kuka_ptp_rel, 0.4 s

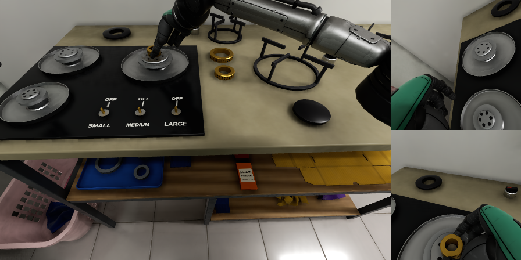R joints 112 15 -86 67 75 -48 69, 725 97 54, -1 58 -82, 100 1 0, 18, tips 16 23 124, 15 68 125, 6 45 63, -10 43 56, -22 42 51. L joints 110 79 -67 115 66 -93 59, 549 382 99, 0 0 -100, -87 -49 0, 47, tips 15 -4 124, 15 -89 125, 6 -44 74, -10 -40 66, -22 -40 59. Torso joints 91. Base. Camera 239 -2 285, 64 -2 -77, -2 -100 1

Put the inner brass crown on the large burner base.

R: PTP_REL {A1 0.07, A2 -0.11, A3 0.12, A4 -0.19, A5 0.08, A6 -0.10, A7 -0.14}
R: GRIP(19.0)
R: SET_thumb({thumb_x -1.6, thumb_y -22.9, thumb_z 6.0})
R: SET_index({index_x -3.0, index_y 21.4, index_z 6.6})
L: PTP_REL {A1 0.04, A2 0.01, A3 0.04, A4 0.05, A5 0.02, A6 -0.06, A7 0.01}
L: GRIP(46.8)
